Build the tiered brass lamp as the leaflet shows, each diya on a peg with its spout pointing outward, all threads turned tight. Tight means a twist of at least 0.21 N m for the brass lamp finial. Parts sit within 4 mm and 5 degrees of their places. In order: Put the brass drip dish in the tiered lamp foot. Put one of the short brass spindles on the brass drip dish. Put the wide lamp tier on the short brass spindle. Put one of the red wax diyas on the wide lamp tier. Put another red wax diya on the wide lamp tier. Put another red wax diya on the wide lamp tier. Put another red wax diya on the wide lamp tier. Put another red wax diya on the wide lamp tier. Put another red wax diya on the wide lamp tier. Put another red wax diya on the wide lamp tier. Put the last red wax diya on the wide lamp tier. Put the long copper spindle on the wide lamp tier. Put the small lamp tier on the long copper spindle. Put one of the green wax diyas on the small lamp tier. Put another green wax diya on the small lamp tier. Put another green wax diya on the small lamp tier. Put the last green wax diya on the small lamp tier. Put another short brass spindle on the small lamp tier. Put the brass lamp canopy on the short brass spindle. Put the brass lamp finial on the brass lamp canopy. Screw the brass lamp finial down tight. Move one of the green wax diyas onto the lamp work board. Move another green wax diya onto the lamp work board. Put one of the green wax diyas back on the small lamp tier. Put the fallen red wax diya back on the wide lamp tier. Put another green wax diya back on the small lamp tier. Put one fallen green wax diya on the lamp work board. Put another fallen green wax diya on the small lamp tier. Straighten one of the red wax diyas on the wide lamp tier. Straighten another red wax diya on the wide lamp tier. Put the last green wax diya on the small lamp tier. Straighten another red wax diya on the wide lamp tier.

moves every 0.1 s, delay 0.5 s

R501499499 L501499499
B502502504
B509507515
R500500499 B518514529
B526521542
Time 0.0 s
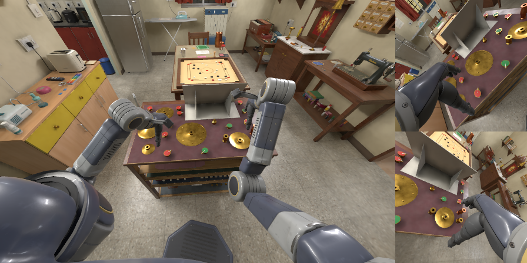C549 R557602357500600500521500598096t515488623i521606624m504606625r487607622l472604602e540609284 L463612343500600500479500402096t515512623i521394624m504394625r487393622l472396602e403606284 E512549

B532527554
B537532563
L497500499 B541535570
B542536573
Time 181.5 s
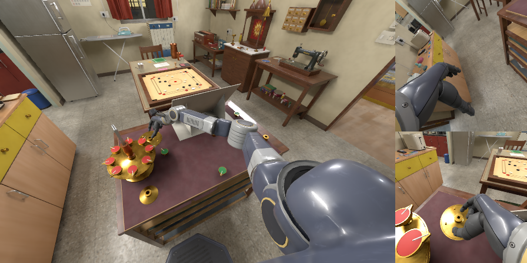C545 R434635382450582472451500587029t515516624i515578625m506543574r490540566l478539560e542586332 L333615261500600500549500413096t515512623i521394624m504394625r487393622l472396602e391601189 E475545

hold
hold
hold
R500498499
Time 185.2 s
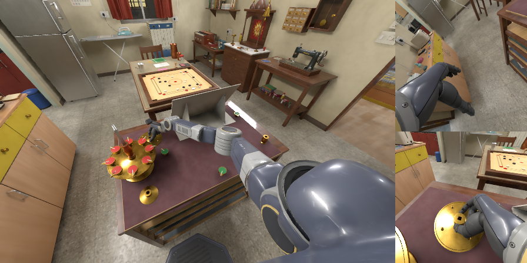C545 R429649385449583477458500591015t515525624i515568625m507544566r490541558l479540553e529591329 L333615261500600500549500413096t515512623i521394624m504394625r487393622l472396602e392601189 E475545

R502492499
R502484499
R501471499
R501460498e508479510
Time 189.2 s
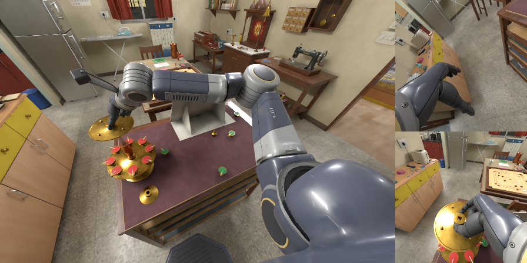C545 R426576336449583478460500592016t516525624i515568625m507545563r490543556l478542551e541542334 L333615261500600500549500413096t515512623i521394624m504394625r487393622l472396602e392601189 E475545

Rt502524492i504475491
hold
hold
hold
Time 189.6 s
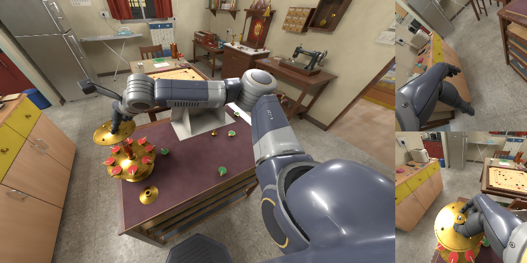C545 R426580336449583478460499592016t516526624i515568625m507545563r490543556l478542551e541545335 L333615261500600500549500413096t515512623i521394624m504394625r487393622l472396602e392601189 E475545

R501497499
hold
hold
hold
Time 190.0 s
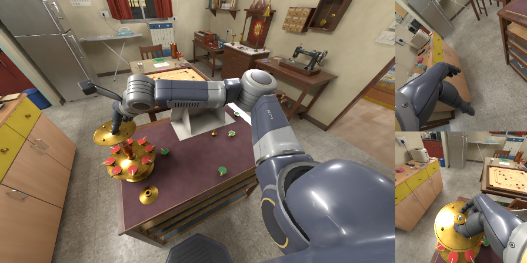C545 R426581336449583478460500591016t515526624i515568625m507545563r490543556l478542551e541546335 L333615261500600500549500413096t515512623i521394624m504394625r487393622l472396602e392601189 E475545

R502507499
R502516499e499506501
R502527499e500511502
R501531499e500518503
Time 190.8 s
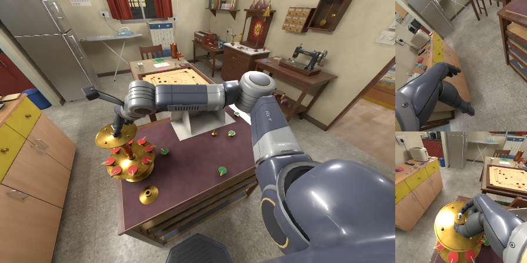C545 R426586336449583478460500592016t515526624i515568625m507545563r490543556l478542551e541547336 L333615261500600500549500413096t515512623i521394624m504394625r487393622l472396602e391601189 E475545

R501507499t501506499i501493499e498502500
Rt500499500i500501500e499501500
Rt500498500i500502500
Rt500497500i500503500
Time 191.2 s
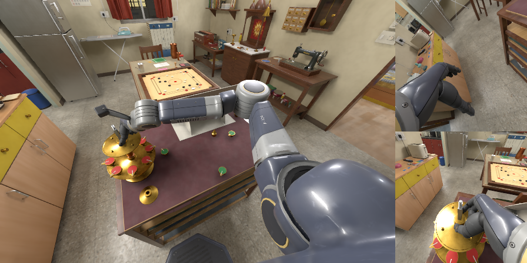C545 R426598336449583478460500591016t515526624i515568625m507545563r490543556l478542551e541553336 L333615261500600500549500413096t515512623i521394624m504394625r487393622l472396602e391601189 E475545

Rt500496500i500503500
Rt500492500i500506500m500499505r500500503l500499501
Rt501492500m500498507r500499504l501498505
Rt501493500i501503500m500498507r500498507l500499504
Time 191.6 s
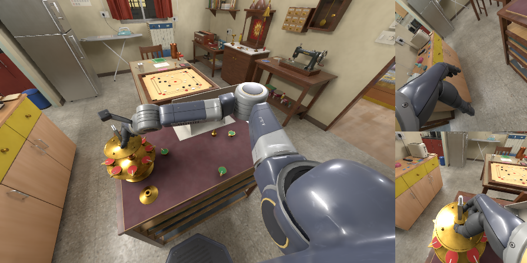C545 R426600336449583478460500591018t514524624i514570626m507545563r490543556l478542551e541555337 L333615261500600500549500413096t515512623i521394624m504394625r487393622l472396602e391601190 E475545

R502499499t501498500m500499507r500499504l500499503
Rt500501500r500501503l500500502
Rr500500502
Rr500500502l501500502
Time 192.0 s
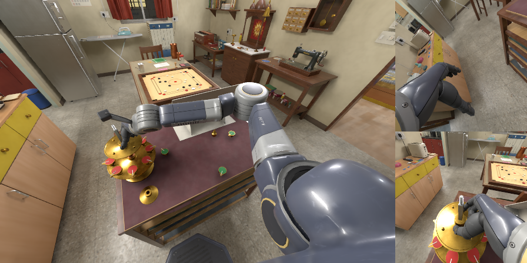C545 R426600336449583478460500591026t515519624i514575626m507545565r490542557l478541552e541555337 L333615261500600500549500413096t515512623i521394624m504394625r487393622l472396602e392601190 E475545

hold
Rm500500501r500500502l500500502
Rl500500502
Rr500499501
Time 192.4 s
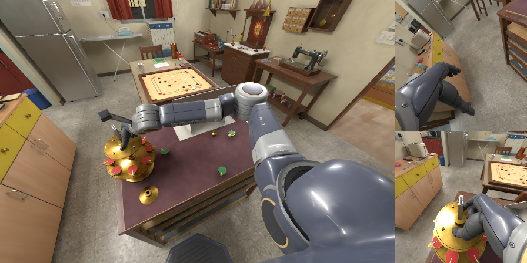C545 R426600335449583478460500591029t515516624i515577626m507543573r490542563l478540556e541555337 L333615261500600500549500413096t515512623i521394624m504394625r487393622l472396602e391601190 E475545

R501500500r500499501
R501500501
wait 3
R511491503t500497500i500504500
R523482508500501500500
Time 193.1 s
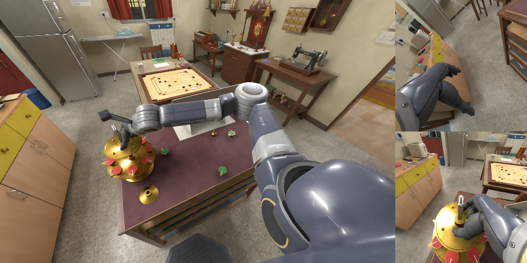C545 R426600336449583478460500591028t515516624i515577626m507543574r490540566l478540559e541555337 L333615261500600500549500413096t515512623i521394624m504394625r487393622l472396602e391601190 E475545

R536479515500503501500e534487497
R544483519500505501500e542490495
R549494521500508501500e545499493
R550505522499511501500e543505491
R549512522499513501500e540509489
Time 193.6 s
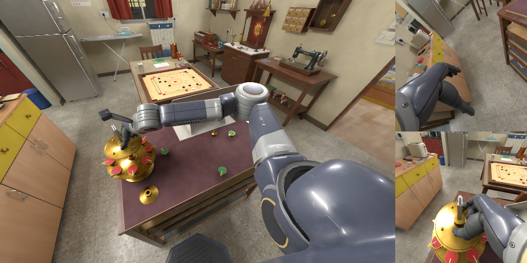C545 R427599336449583478460500591029t515516624i515577626m507543574r490540566l478540559e543555337 L333615261500600500549500413096t515512623i521394624m504394625r487393622l472396602e392601190 E475545

R548514522499513501500e540508486
R549515522500513501500e538510484
R549515523500513501500e538511482
R549514523500513502500e535513480
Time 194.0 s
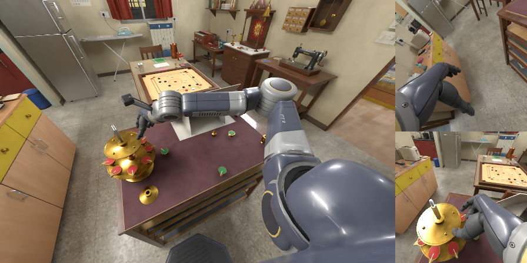C545 R444593344446582482467499594033t515514624i515580626m507543574r490540566l478540559e560551335 L333615261500600500549500413096t515512623i521394624m504394625r487393622l472396602e391601190 E475545

R549515523500513501500e533513479
R547514523500513501500e529510479
R546515524500513501500e525511479 Le499500502
R546515525500513501500e522514479
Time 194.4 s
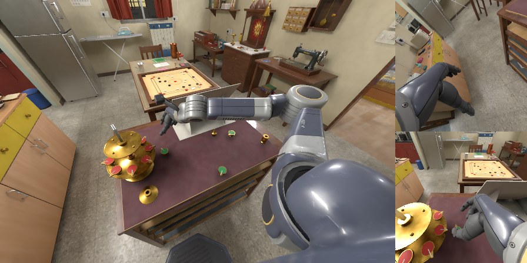C545 R465598355442581492486500599033t515514624i515580626m507543574r490540566l478540559e578555328 L333615261500600500549500413096t515512623i521394624m504394625r487393622l472396602e391601190 E475545

R546514527500513501500e519513480
R545515528500513502500e514511483
R544515529501513502500e513511484
R543514530501513501500e508512488
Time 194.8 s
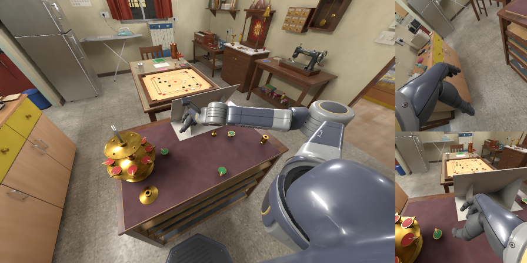C545 R486605365440580504506500600033t515514624i515580626m507543574r490540566l478540559e592560319 L333615261500600500549500413096t515512623i521394624m504394625r487393622l472396602e391601190 E475545

R542514530501514501500e505513491
R542515531500514501500e503511494
R541515532500513501500e500512497
R540514534501513501500e497511501
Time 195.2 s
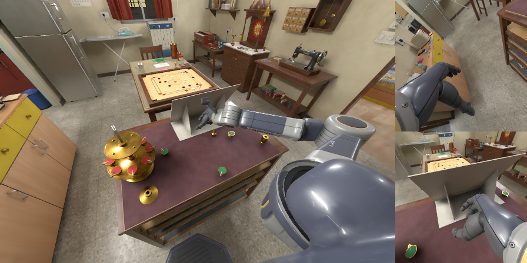C545 R505612378440578515525500597033t515514624i515580626m507543574r490540566l478540559e601566310 L333615261500600500549500413096t515512623i521394624m504394625r487393622l472396602e391601190 E475545

R538514535501514501500e495511504
R537514535501513501500e492512507
R536513536501513501500e490512509
R536513536502513501500e487511512
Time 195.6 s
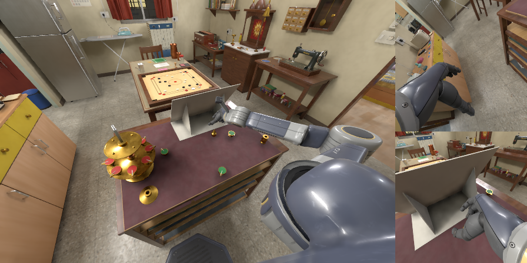C545 R524618392443577528544500590033t515514624i515580626m507543574r490540566l478540559e603571305 L333615261500600500549500413096t515512623i521394624m504394625r487393622l472396602e391601190 E475545

R536514537502514501500e485510513
R536514537501514501500e481509517
R535514537501513501500e478508519
R535514536502513500500e474507521
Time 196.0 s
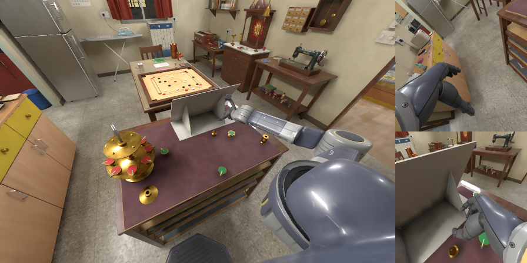C545 R541625408448576539561501580033t515514624i515580626m507543574r490540566l478540559e602575306 L333615261500600500549500413096t515512623i521394624m504394625r487393622l472396602e391601190 E475545

R533515534502513500500e470506522
R526516527501510500500
R517514518501507501500
R508508509
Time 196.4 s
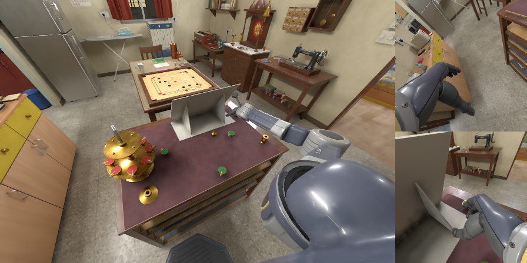C545 R557631424455574550575501566033t515514624i515580626m507543574r490540566l478540559e595580312 L333615261500600500549500413096t515512623i521394624m504394625r487393622l472396602e391601190 E475545

hold
hold
hold
hold
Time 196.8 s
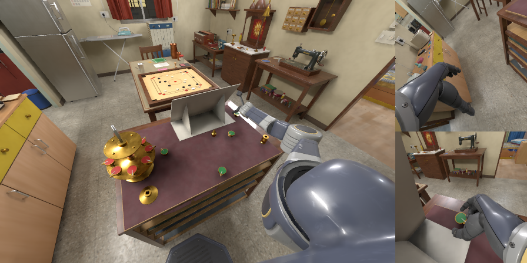C545 R571638439464573558585500552033t515514624i515580626m507543574r490540566l478540559e584582321 L333615261500600500549500413096t515512623i521394624m504394625r487393622l472396602e391601190 E475545

hold
hold
R499499499
hold
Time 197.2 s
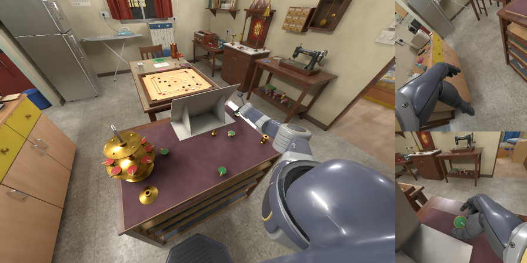C545 R573641441465573559587501550033t515514624i515580626m507543574r490540566l478540559e580584323 L333615261500600500549500413096t515512623i521394624m504394625r487393622l472396602e391601190 E475545

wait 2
R502505498
R503510499
R502512499
R501511499
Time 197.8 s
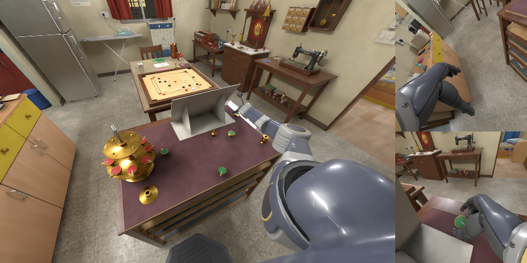C545 R573641442466573560587500550033t515514624i515580626m507543574r490540566l478540559e580584323 L333615261500600500549500413096t515512623i521394624m504394625r487393622l472396602e391601190 E475545

R500507499
hold
hold
Rt500505500i500496500
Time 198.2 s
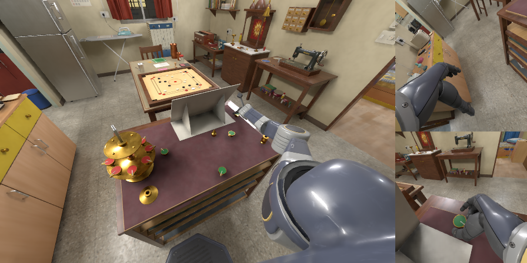C545 R573643441466573559587501550033t515514624i515580626m507543574r490540566l478540559e579585323 L333615261500600500549500413096t515512623i521394624m504394625r487393622l472396602e391601190 E475545

Rt500506500i500495500
Ri500495500
Rt500504500i500495500
Rt500503500i500495500
